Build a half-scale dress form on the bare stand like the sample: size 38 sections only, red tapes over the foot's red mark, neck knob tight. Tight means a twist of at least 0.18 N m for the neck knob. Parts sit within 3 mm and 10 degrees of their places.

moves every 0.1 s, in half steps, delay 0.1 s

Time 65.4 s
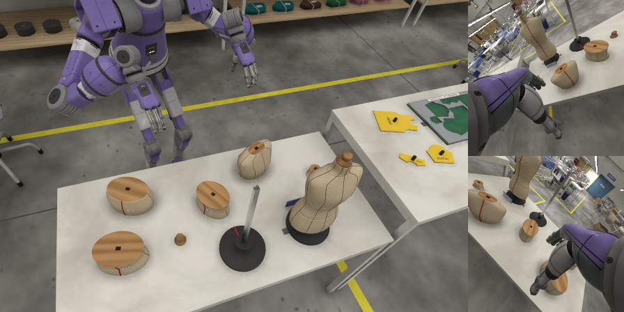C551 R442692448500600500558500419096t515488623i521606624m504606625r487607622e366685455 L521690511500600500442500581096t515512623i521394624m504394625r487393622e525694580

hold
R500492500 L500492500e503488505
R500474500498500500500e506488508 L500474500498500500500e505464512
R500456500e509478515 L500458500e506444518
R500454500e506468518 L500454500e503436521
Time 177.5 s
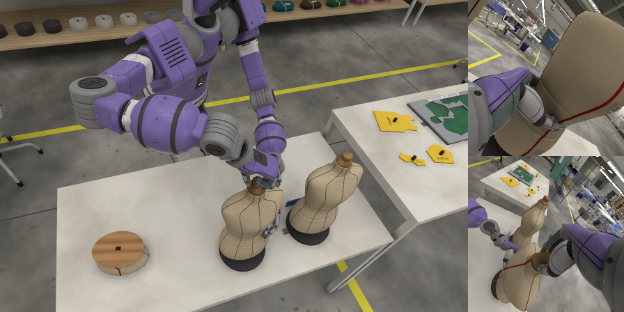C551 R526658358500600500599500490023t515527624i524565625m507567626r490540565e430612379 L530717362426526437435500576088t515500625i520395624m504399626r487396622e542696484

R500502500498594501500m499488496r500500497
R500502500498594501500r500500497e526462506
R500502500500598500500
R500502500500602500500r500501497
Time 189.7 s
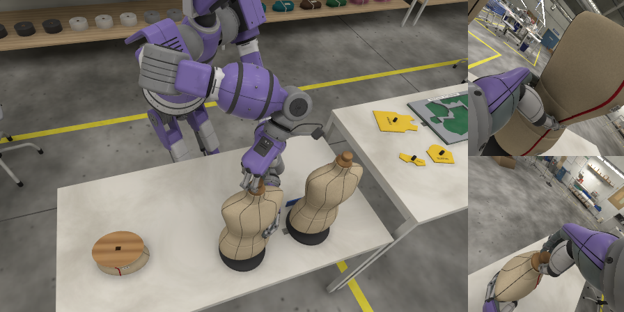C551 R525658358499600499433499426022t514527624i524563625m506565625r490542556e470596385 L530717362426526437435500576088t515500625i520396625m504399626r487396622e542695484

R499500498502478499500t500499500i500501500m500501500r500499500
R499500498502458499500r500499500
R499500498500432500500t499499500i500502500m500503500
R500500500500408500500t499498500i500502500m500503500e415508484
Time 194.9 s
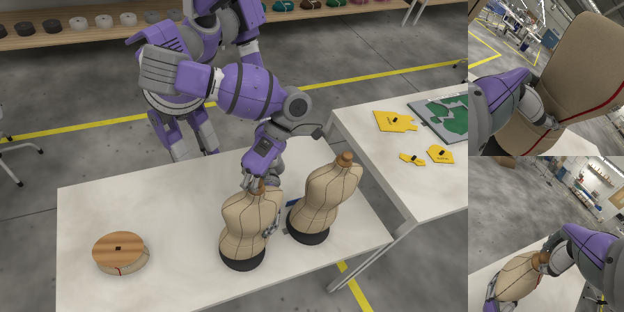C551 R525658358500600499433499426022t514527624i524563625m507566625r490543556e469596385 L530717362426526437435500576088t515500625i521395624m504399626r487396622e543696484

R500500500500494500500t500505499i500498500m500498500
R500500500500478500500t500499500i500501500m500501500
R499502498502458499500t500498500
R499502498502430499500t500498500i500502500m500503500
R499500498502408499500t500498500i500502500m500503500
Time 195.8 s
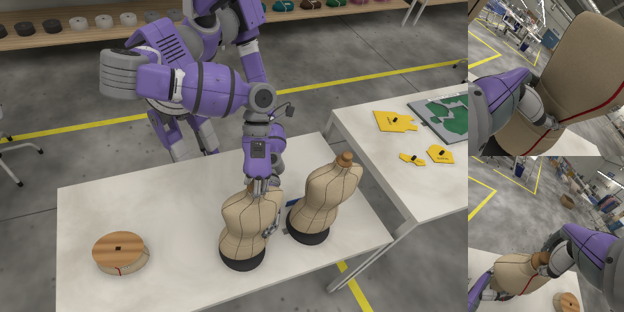C551 R525658358499600500522500403034t515521625i524570625m507571625r490542559e442601380 L530717362426526437435500576088t515500625i521395624m504399626r487396622e542695484

R500500500502398499500i499501500r500499505
R500498500502396499500r500500503
R500498497502400499500e461546494
R500498497502404499500r500500501
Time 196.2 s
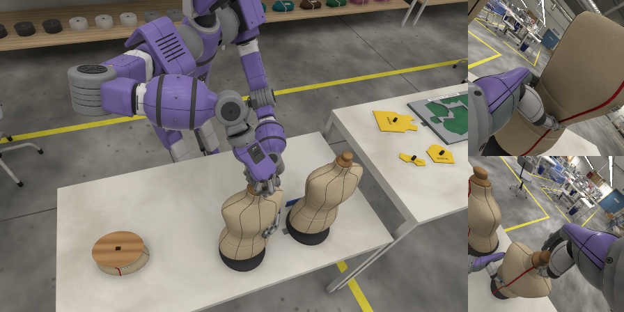C551 R525658358498600500583501445035t515521625i524572625m507572625r490540565e430611379 L530717362426526437435500576088t515500625i521395624m504399626r487396622e542695484

R502500499502408499500 Lt502465498i500510503r500507502
R502498499500406497500
R502500499502404499500
R502500499502400499500 Lr500505501
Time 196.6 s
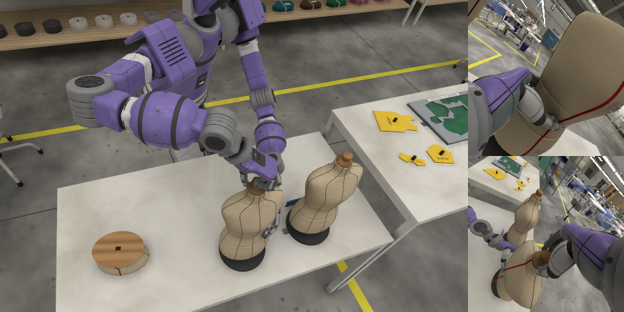C551 R525658358499600499599501510035t515521625i523572625m507572625r490540566e434615377 L530717362426526437435500576088t515500625i520394624m504399626r487396622e542695484

R503500500502410499500
R503500500502430499500
R500500500500456500500
hold
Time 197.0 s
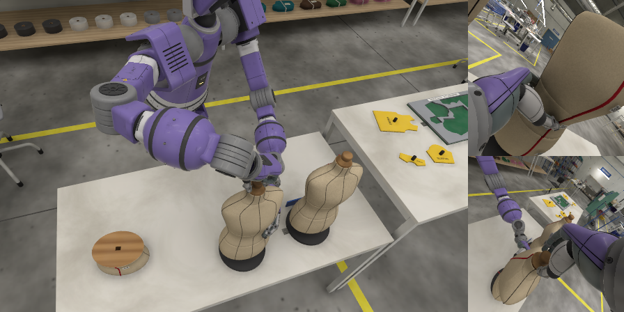C551 R526658358500600500575500566035t515521625i523572625m507572625r490540566e446615375 L530717362426526437435500576088t515500625i520394624m504399626r487396622e542695484

hold
hold
Rt500502500
Rt500506500i500495500m500495500
R500500500
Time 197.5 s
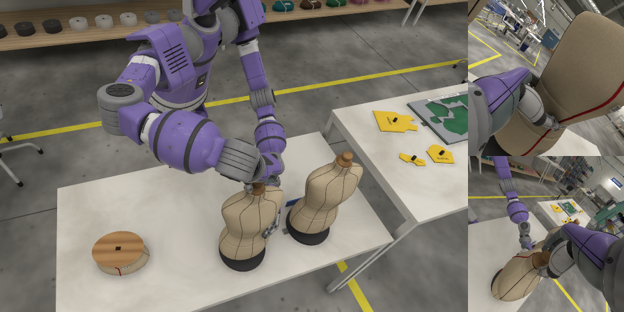C551 R525658358500600500574500567034t515522625i523572625m507572625r490540566e446615375 L530717362426526437435500576088t515500625i520394624m504399626r487396622e542695484

R500500500501502502500t500506500i500495500m500495500
Rt500505500i500495500m499500500
R500500500500502500500t500505500i500495500
R500500500500504500500t500503499i500499499m500497499
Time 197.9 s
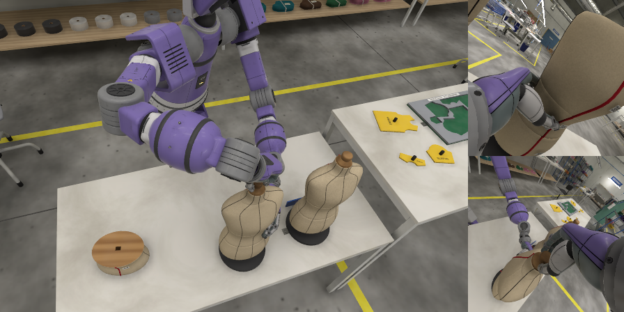C551 R525658358499600500575500566025t515528625i524566626m506568626r490540566e446615375 L530717362426526437435500576088t515500625i520394624m504399626r487396622e542695484

R500500500500516500500t501510497i499496498m500494498r500500498e483506499
R500500500500534500500t501511496r500500497
R499500498500564500500t502510497
R499500498498588501500t502511497i500496499r500500497
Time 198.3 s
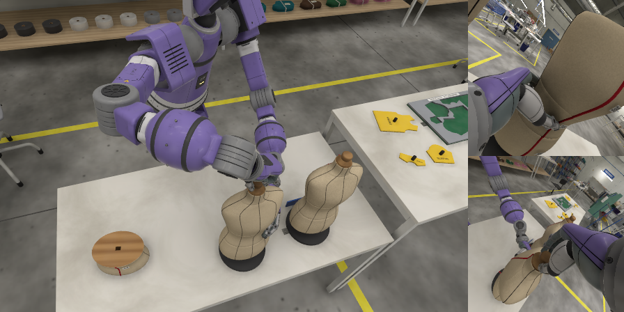C551 R526658358499600500586501550023t515528624i523566625m506567625r490541564e439616376 L530717362426526437435500576088t515500625i520394624m504399626r487396622e542695484

R499500498497596500500t502513497i500495499m500494498r500500497
R499500498499596498500t501515496i499493499m500492498
R500500500499592498500t501517495i499492498m500491497r500500497
R500500500500590500500t501518494
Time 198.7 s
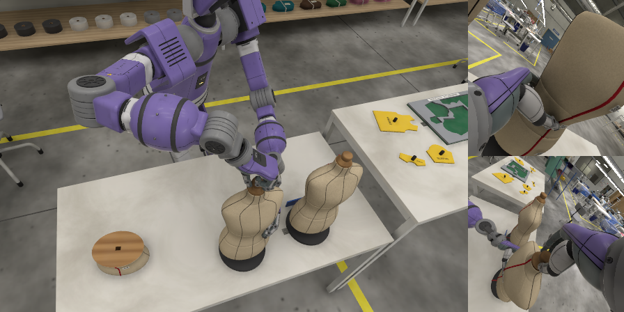C551 R525658358499600500598501483022t515529624i524565625m506567625r490541560e429611379 L530717362426526437435500576088t515500625i520394624m504399626r487396622e542695484

R500500500500592500500r500501497
R500500500500594500500t502518494e532460507
R500500500500600500500
R499500498500602500500r500501499
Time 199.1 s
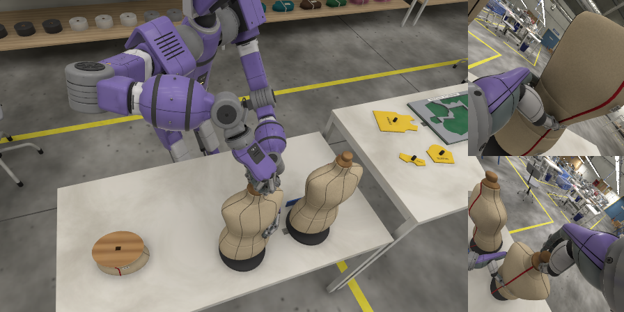C551 R525658358500600500565500424022t515529624i524565625m506567625r490541557e435603381 L530717362426526437435500576088t515500625i520394624m504399626r487396622e543696484

R500500497500604500500
R500500497500602500500
R500500497500604500500t503519494i498493498r500501499e599480510
R500500497500606500500
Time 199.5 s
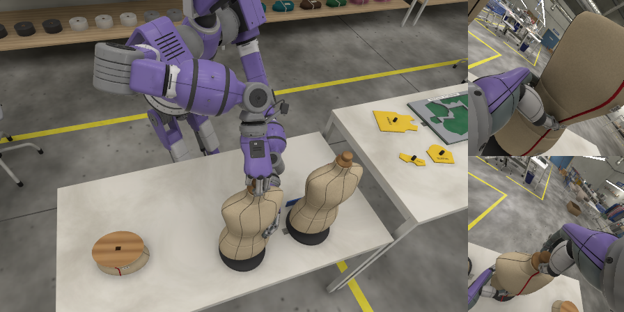C551 R525658358500600499495499400022t515528624i524564625m506566624r490542557e455594384 L530717362426526437435500576088t515500625i520394624m504399626r487396622e542695484

R500500500501594502500
R500500500503574500500e563510506
R499500498502550499500e536522496
Li501511503m499510500
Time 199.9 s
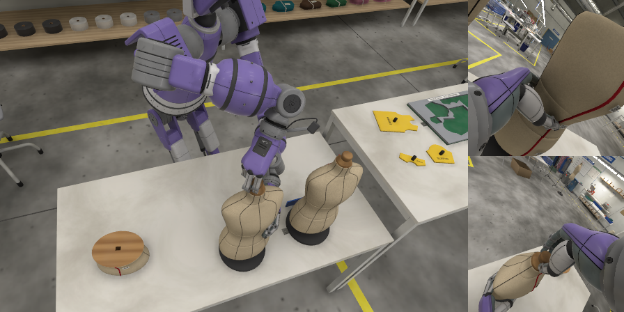C551 R525658359499600500437499422022t515528624i524564625m506565624r490543556e469596385 L530717362426526437435500576088t515500625i520394624m504399626r487396622e542695484

R499500498502506499500
hold
hold
Rt502511497i499496499m500497499
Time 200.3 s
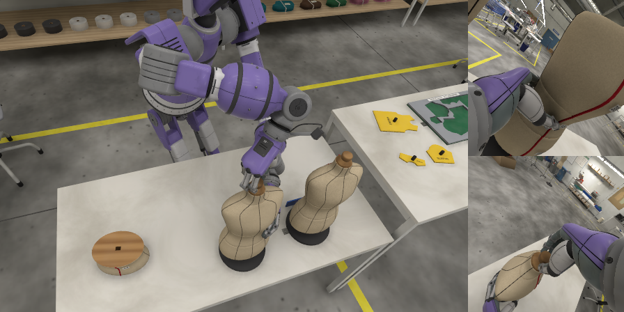C551 R525658359499600499433499426021t515528624i524564625m506565624r490543556e469596385 L530717362426526437435500576087t515499625i520396625m503398626r487396622e543695484

R499500498502494499500t500501500i500499500m500499500
R499500498502478499500t500499500i500501500m500501500
R499500498502458499500t500499500i500502500m500502500
R499502498503432500500t500499500i500503500m500503500
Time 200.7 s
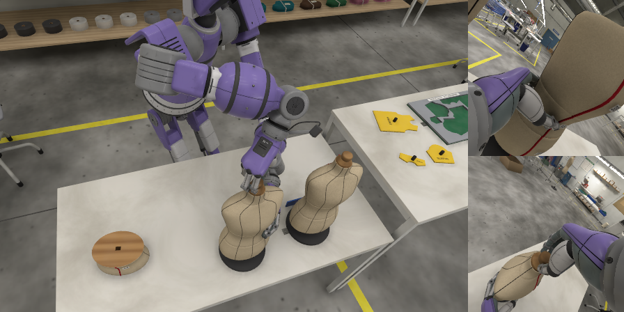C551 R525658358500600499446499416025t515526625i524566625m506566624r490543556e465595384 L530717362426526437435500576087t515499625i520396625m503398626r487396622e542695484

R500502500503410500500t500498500i500503500m500504500
R500500500502400499500t500497499i500503500e405520482
R500500500502396499500
R500500500502396499500t500497500i500502500m500501501r500498504
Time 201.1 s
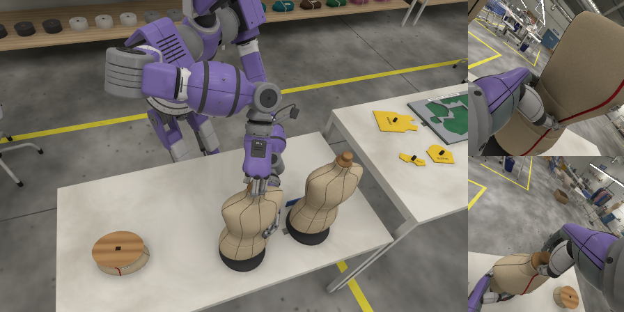C551 R525658358499600500513500401031t515523624i524569625m506570624r490543556e447599381 L530717362426526437435500576087t515499625i520396624m503398626r487396622e542695484

R500500500502396499500i500502500m500502501r500497506
R500500500502398499500t500499501r500498508e424556492
R500500500502398499500
R500500497502400499500i500501500r500500504
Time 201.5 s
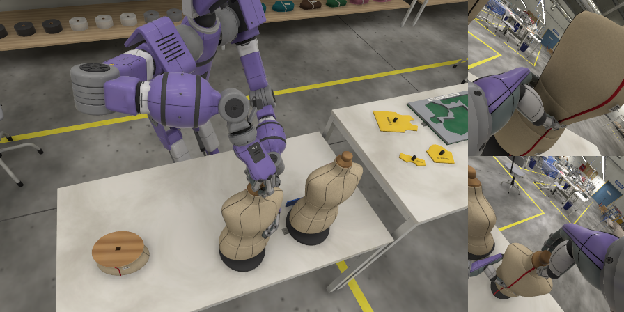C551 R525659358498600500577502437035t515521625i524571625m506571625r490540564e431609379 L530717362426526437435500576087t515499625i520395624m503398626r487396622e542695484

R502498499500404497500
R502500499502408496500
R502500499503406497500r500500501
R502500499503406500500e544520483
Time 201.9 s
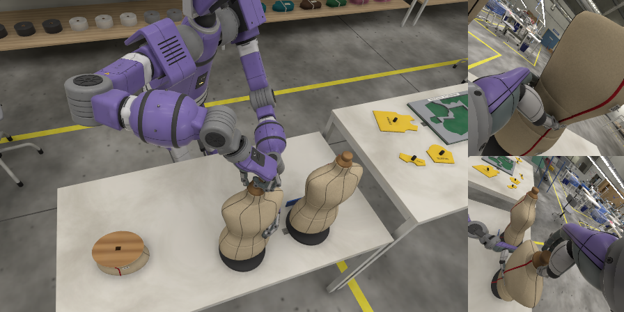C551 R525658358499600500599501510035t515521625i524572625m506572625r490540566e431614378 L530717362426526437435500576087t515499625i520395624m503398626r487396622e542695484

R502498499502402499500
R502500499502410499500
R503498500502430499500
R501500502500456500500
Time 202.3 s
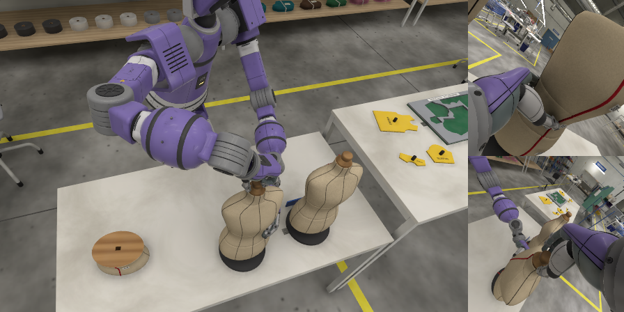C551 R525658358500600500580500561035t515521625i524572625m506572625r490540566e444616375 L530717362426526437435500576087t515499625i520395624m503398625r487396622e543695484

hold
hold
hold
R502500499500500500500
Rt500505499i500498500m500497500
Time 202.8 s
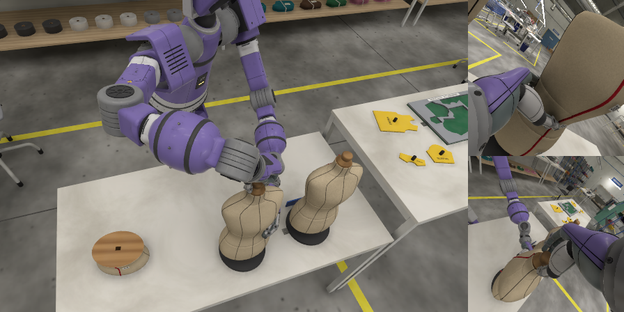C551 R525658358500600500574500567035t515521625i524572625m506572625r490540566e447616375 L530717362426526437435500576087t515499625i520395624m503398625r487396622e543695484

Rt500507499i500496500m500495500
R500500497500502500500t500506500
Rt500504500i500496500m500495500
R500500500500502500500t500498500i500496500m500499500
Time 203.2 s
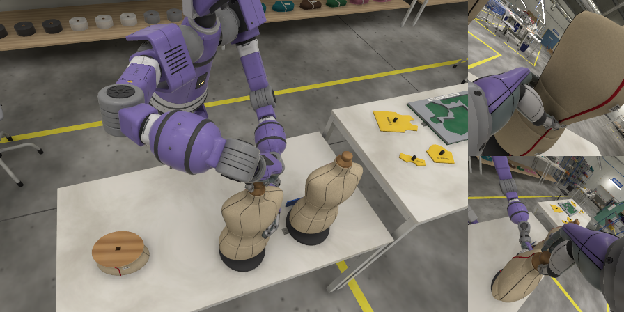C551 R526658358500600500575500567026t515527624i524568625m506568625r490540566e447616375 L530717362426526437435500576087t515499625i520395624m503398625r487396622e543695484

Ri500496500
R500502500500504500500i500496500
R500500500500518500500t500505499i500499500m500497499
R499500498500538500500t501512498i499497499m500495498r500500498
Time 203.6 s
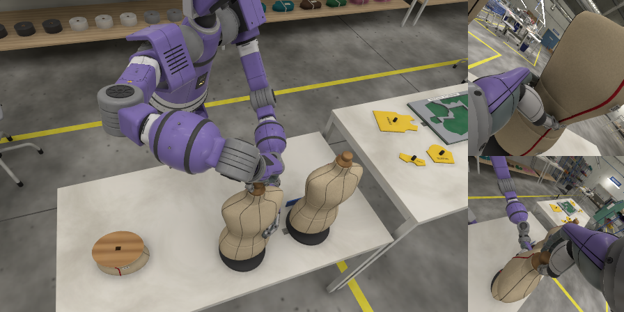C551 R526658358500600500577500564026t515525624i524565625m506567625r490540566e445616375 L530717362426526437435500576087t515499625i520395624m503398625r487396622e543695484

R497500497498566501500t501518496i499494498m500492497r500500497
R499502498498590501500i499493498m500491497
R499502498500596500500t501516495i499491497m499489496r500500497
R499502498502594499500r500500497
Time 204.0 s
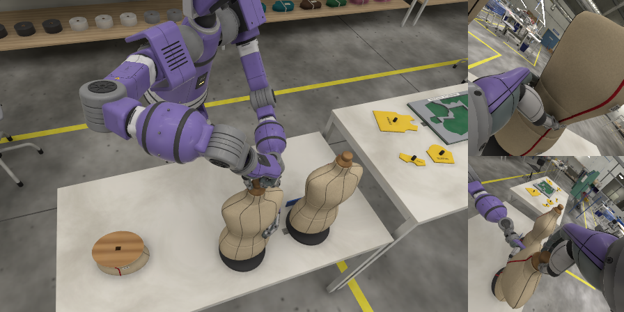C551 R526658358499600500599501516023t515528624i524565625m507567625r490540563e433614377 L530717362426526437435500576087t515499625i520395624m503398625r487396622e543695484

R499502498500594500500t502516495
R499500498500592500500i499493498r500500497
R500500500500592500500e512466508
R500502500500596500500
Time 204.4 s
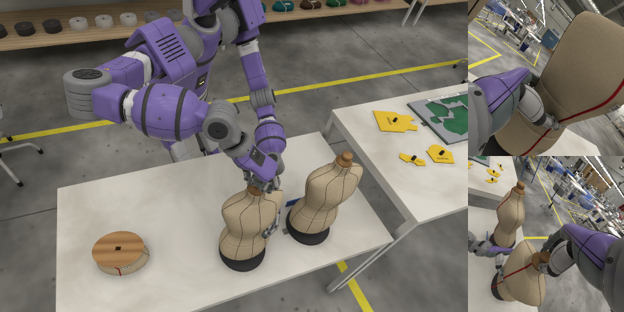C551 R525658358500600500587500451022t515528624i524564625m506567625r490540560e430608380 L530717362426526437435500576087t515499625i520395624m503398625r487396622e542695484

R500502500498602501500m500490497r500501498
R500500500498604501500 Lt501466498m500512501r500507502
R499500498500602500500e589456511
R499502498500606500500t501517495r500501498
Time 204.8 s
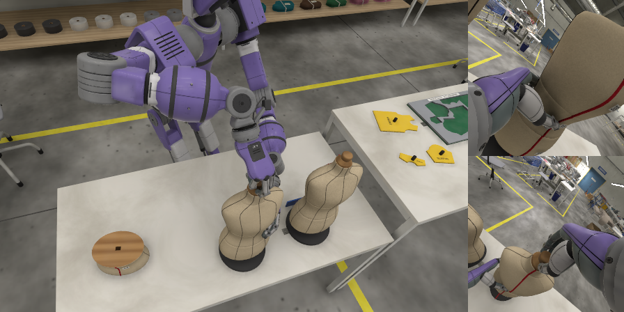C551 R525658358500600500530500405022t516528624i524564625m506566625r490541557e445597382 L530717362426526437435500576087t515499625i520395624m504398626r487396622e542695484

R502500499500604500500e599482510
R502500499500604500500e594510501
R500500500500592500500
R499502498500570500500
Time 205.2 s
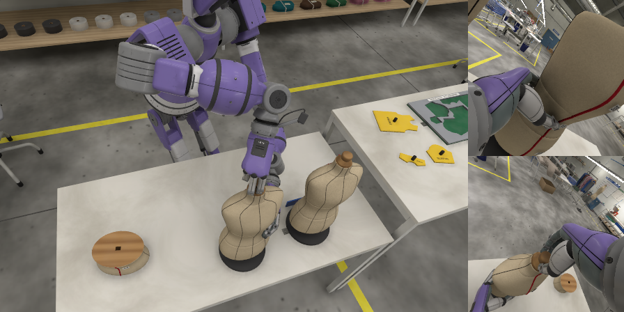C551 R525658358500600500456499410022t515528624i524564625m506566625r490542556e464596384 L530717362427526437435500576087t515499625i521395624m504398626r487396622e542695484

R499502498500546500500 Lr500506501
hold
R499500498502504499500
hold
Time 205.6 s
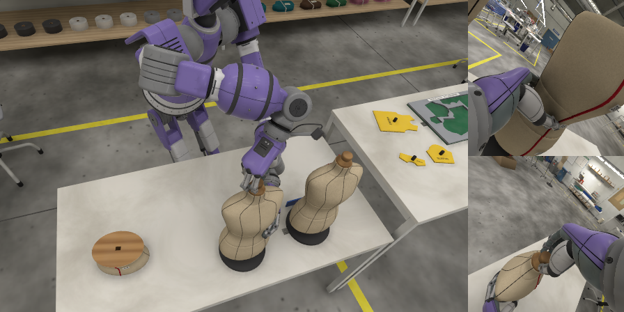C551 R525658358499600499433499426022t514528624i524564625m506566625r490542556e469596385 L530717362427526437435500576087t515499625i521396624m504398626r487396622e542695484

hold
Rt501509498i499497499m500495499
R499500498502494499500t500501500i500500501m500499500
R499500498502478499500t500499500i500501500m500501500
R499502498500458500500t500499500i500502500m500502500
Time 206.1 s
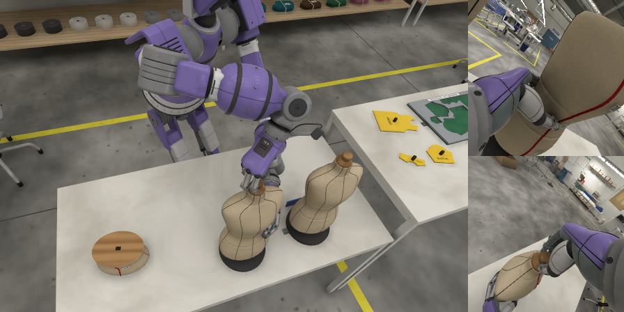C551 R525658358500600500438500421024t515526624i524565626m506566625r490542556e468596385 L530717362426526437435500576087t515499625i521396624m504398626r487396622e542695484

R499502498500432500500t500498499i500502499m500504500e440504486
R500500500502410499500t500498500i500503500m500504500
R499500498502398499500t500496500i500504500m500504500
R500500500502396499500t500497500r500500501
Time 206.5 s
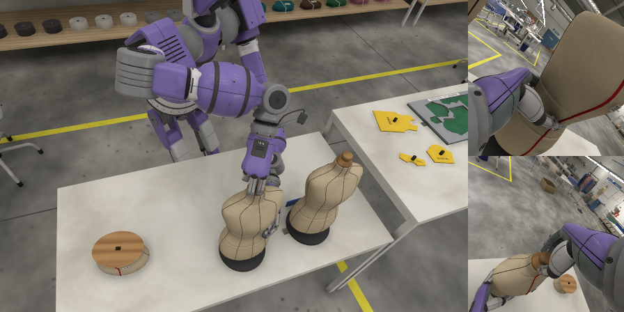C551 R525659358499600500494500400031t515523624i524568625m506570625r490542556e452598381 L530717362427526437435500576087t515499625i521396624m504398626r487396622e542695484

R500500500502396499500i500503500r500499505e403546486
R500500500502394499500i500502500
R499500498502396499500r500499505
R502498499502398499500r500499505
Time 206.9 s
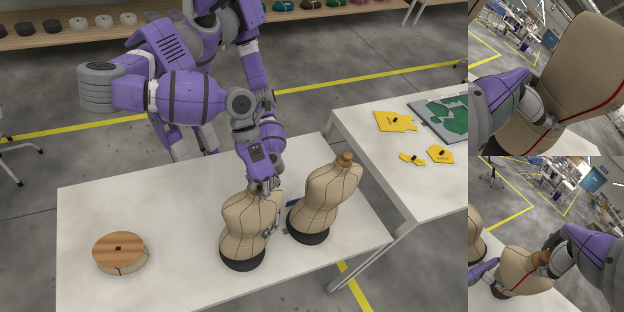C551 R525659358499600500565501424035t515521624i524571625m506571625r490541561e434607379 L530717362427526437435500576087t515499625i521396624m504398626r487396622e543695484

R502498499500402497500i500501500r500499505
R502498499500406497500
R502500499502406499500e502530490
R502500499502406499500r500500501
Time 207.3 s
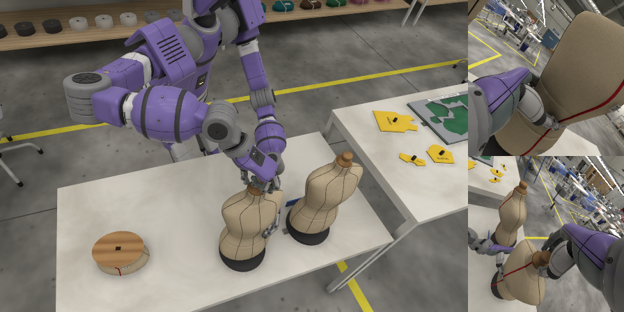C551 R525659358499600499599501485035t515521624i524572625m506571625r490540566e430614378 L530717362427526437435500576087t515499625i521396624m504398626r487396622e543695484

R500500497502404499500
R502498499502402499500
R503500500502410499500
R503500500502428499500
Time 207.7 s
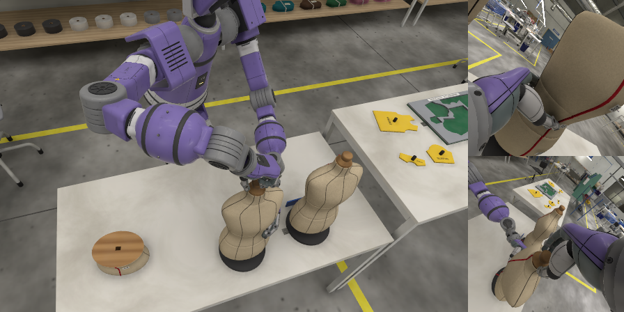C551 R525658358500600500586500551035t515521624i524572625m506571625r490540566e441616375 L530717362427526437435500576087t515499625i521396624m504398626r487396622e543695484

R500500500500456500500
R500500500500482500500
hold
hold
